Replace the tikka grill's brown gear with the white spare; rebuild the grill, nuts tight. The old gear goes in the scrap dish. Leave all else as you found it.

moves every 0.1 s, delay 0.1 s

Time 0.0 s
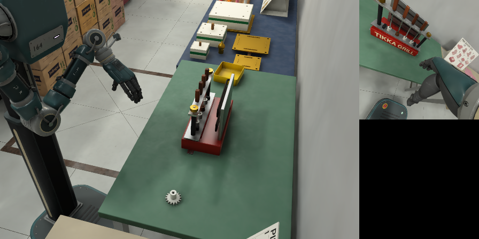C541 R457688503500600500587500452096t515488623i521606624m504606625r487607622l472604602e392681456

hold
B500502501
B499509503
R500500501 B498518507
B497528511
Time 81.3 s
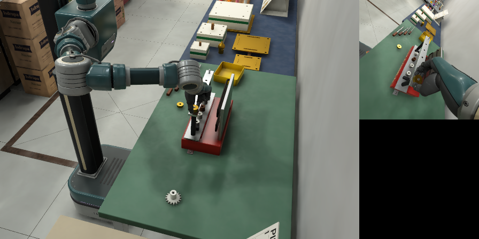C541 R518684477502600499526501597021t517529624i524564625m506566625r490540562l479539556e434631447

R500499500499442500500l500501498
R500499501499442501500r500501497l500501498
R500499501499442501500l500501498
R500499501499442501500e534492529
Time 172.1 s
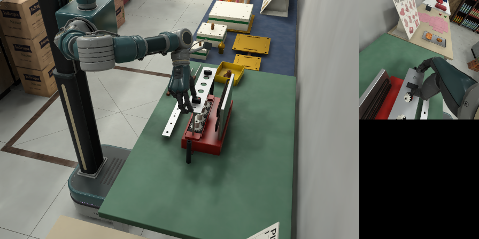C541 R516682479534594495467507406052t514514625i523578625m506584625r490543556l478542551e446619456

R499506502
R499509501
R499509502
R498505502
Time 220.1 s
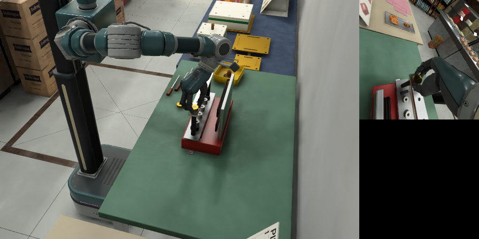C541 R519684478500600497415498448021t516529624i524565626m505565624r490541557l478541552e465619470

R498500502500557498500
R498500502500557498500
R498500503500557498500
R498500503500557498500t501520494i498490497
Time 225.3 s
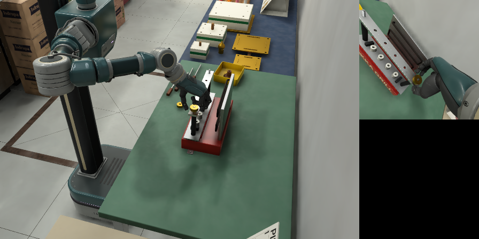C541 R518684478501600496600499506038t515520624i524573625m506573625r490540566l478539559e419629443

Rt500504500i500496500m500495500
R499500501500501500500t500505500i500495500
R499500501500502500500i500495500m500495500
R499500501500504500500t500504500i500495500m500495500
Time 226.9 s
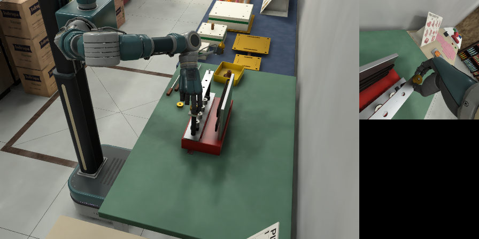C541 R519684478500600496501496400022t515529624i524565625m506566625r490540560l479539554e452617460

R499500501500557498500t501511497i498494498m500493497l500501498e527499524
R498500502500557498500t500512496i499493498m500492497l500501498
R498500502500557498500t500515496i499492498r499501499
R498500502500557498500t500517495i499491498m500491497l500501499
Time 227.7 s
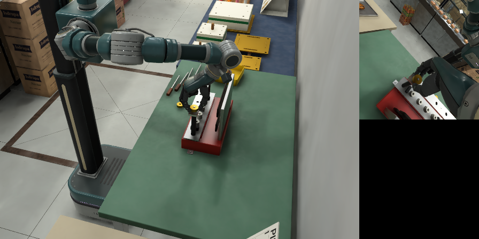C541 R519684478501600497400501507022t516528624i524565625m506565625r490542556l478542551e466623469

R498500503501557497500
R498500503500557497500
R498500503500557497500
R498500503500557497500
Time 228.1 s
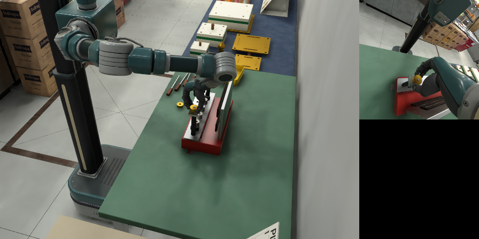C541 R518684478501600497438503578022t516527624i524563625m506564624r490543556l478542551e457626460

R498500502500557497500e453496475
R498500502500557497500e450499477
R498500502500557497500t502521494i499494498m500493498e449507478
R499500502500556496500
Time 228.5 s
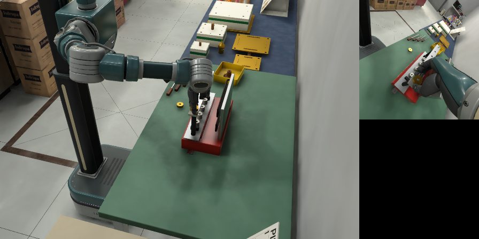C541 R518684478501600496525504597022t514527624i524563625m506564625r490543556l478542551e433626447

R499500502500551496500
R499500503500546497500
R500500503500537498500
R500500503499520498500
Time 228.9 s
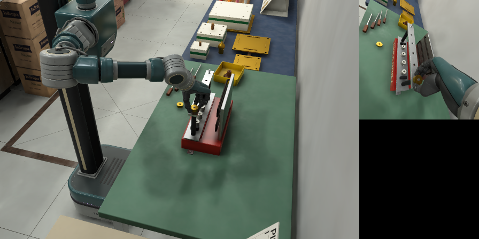C541 R518684478501600496582501557022t513528624i524563625m507566625r490543556l478542551e421623445

Rt504519494m499490496
hold
hold
Rt502512497i499496499m500494498
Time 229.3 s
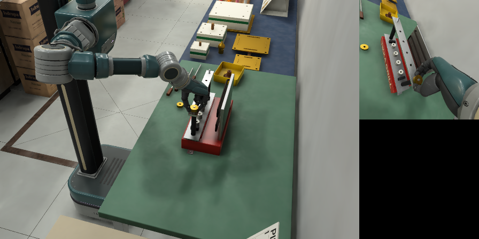C541 R518684478502600496588501547022t514527624i524563625m506565625r490543556l478542551e420622446

R499500502500497500500t500502500i500499500m500499500e500507498
R499500502500489500500t499499500i500501500m500501500e502515496
R499500501500479501500t500499500i500502500m500502500
R499500501499466501500t500499500i500503500m500503500e517523497
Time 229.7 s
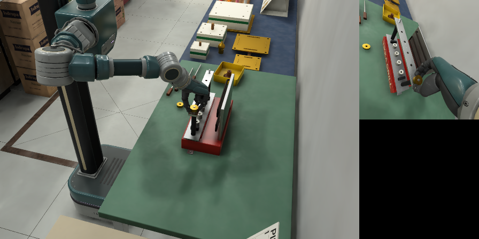C541 R518684478502600496583501556025t514525625i524564625m506567625r490543556l478542551e421626445

R499499501499455502500t500498500i500503500m500503500e527524500
R499500500500447502500t500494499i500507500m500506500r500499502l500499502
R499499501500444502500t501495500r500499504l500499503
R499499502500443502500t501497500r500497505l501498506
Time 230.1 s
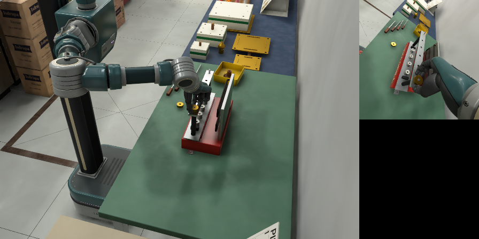C541 R518685478502600496540503591032t514523624i524568625m506570625r490542556l478542551e431632445

R499499502500442502500i499502500r500499506l500499504e552498524
R500499502500442502500l500500503
R500499502499442502500r500501503l500500502
R499500501498443502500r500500502
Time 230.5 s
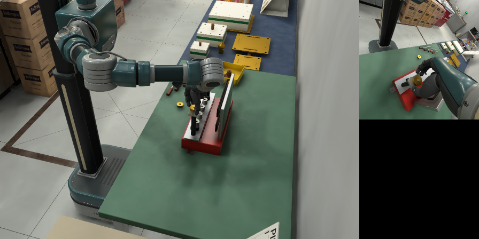C541 R518684478502600498460503591038t515520624i524573625m506574625r490540563l478540557e451632454

R500499499498443502500r500500502e533492528
R500499499498443503500l501500501e527476531
R500498500498442502500r500500501e519470528
R499497501498442502500
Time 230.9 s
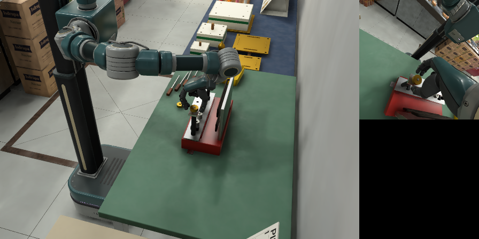C541 R519685478501600499406502533039t515520624i523573625m506574625r490540566l478540558e464628465

R499498500499443502500l500499501e502484509
R500499500499443502500
R500499501499443502500
R500499502499443502500
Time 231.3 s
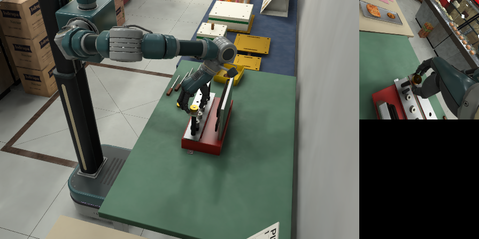C541 R519685478500600498418499443039t515520624i523573625m506574625r490540566l479539560e464619469

R500499502500443502500e479487488
R500499502500443502500
R499499502500443502500
R499499502500443502500
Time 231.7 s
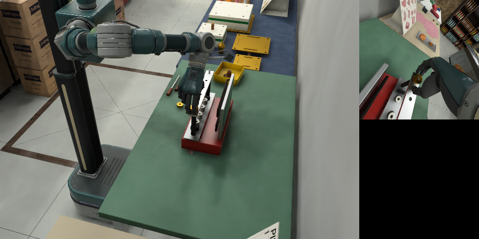C541 R519685478500600497476497403039t515520624i523573625m506574625r490540566l478539560e456615465

R499500501500443502500e458503473
R499500502500443502500e454516469
R498499502500445501500
R498499501500462500500
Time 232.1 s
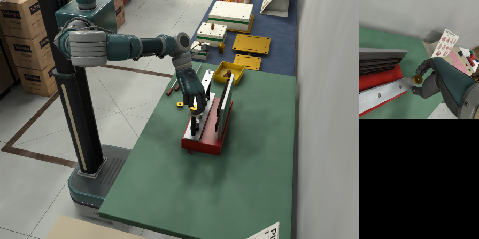C541 R519684478499600496556497417039t515520624i523573625m506574625r490540566l478539560e440617453

R499499500500484500500
R501500502500497500500
R501500502
Rt500502500m500498500
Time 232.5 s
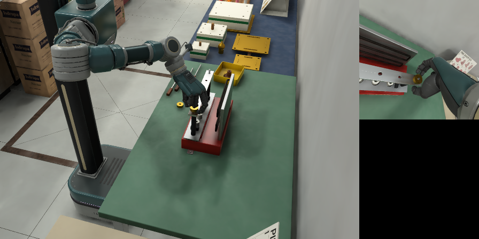C541 R519684478500600496580497441039t515520624i523573625m506574625r490540566l478539560e431621448

R499499499t500505500i500496500m500495500
R500499499500501500500t500505500
R500499500500502500500t500505500m500495500
R500499501500503500500t500504500i500497500m500495500
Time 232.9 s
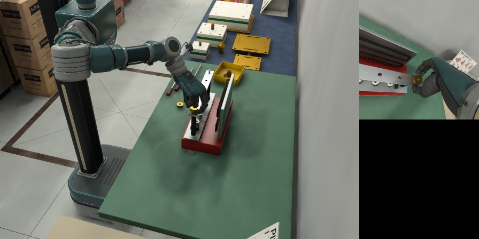C541 R519684478500600496580497440030t515524624i523570625m506569625r490540566l478539560e431621448

R500499501500508500500t500504500i500497500m500495500
R500499501500515499500t500499500i500497501m501500500
R499499501500526499500i500497501
R499499501500537499500i500496500
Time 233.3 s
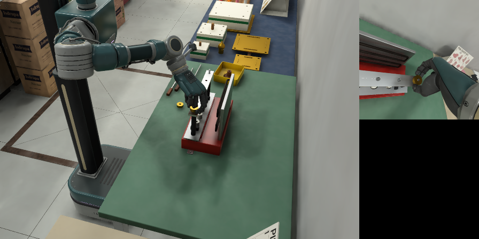C541 R519684478500600496572497431026t514525625i523567625m506567626r490540566l478539560e434621449

R500499501500548499500i500493500
R500500500500555499500t501511498i500494498m499495498r500500499l500500499
R499499501499559498500t502524493i498489496m499489496r500500497l501500497e542499527
R498499501499560498500t504532488i497486494m499484494
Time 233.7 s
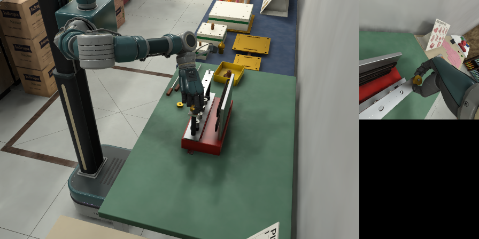C541 R519684477500600497516497401024t515526624i524563626m507567625r490540566l478539559e449618458

R498499501500561498500t504533486i497484493m499484493r500500497l501501497e532498527
R498499500500561498500t504533486i497482493m499483492r500500497l501501497
R498499501500560498500e521508516
R498499501500560498500m500483493r500500497l500500498
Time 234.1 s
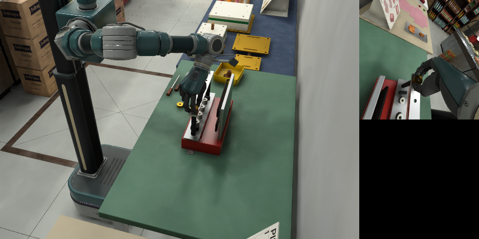C541 R519684477500600497426498432020t515529624i523563625m505565625r490540561l479540555e464619469

R497499502500560498500l500500498e509512503
R498499502500560498500r500501497l500500498
R498499503500560498500
R498499503500560497500t503528489i498485494m500486494r500501498l500501498
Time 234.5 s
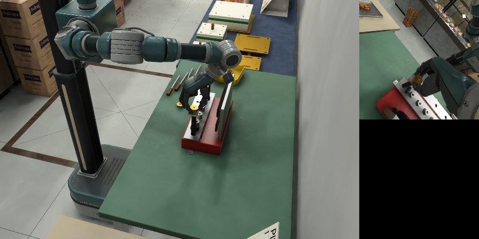C541 R519684477500600498400501502021t515529624i523563625m506566625r490540559l479540553e466623469

R498499503500560497500t502525491i498487495m500488495r500501498
R499499503500560497500t502523492i498488496
R499499503500555498500t503526491i498488496r499501499l500501499
R500499503500549498500t505529488i498486495m499486494r499501499l500501500
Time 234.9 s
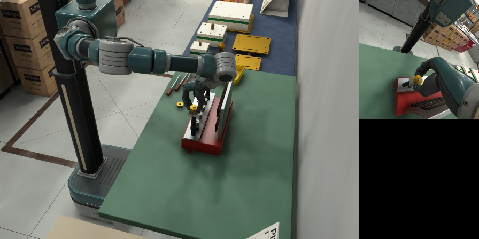C541 R518684477502600497437503577021t513528624i524562625m507566625r490542556l479541551e457626460

R500499502500542498500t507533486i497485494m499484493
R501499502500537498500t509534485m499483493r500501500
R501499502500531498500
R501498502500526498500
